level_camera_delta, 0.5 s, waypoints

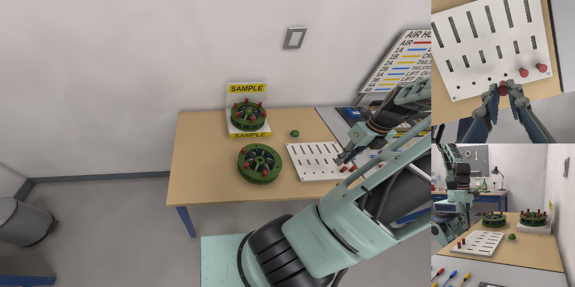R 515 550 383, 1 100 1, 100 -1 6, 17. Base. Camera 1462, 0 76 65, 100 0 0

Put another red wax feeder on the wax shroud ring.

R385463498500500501483 B500500500
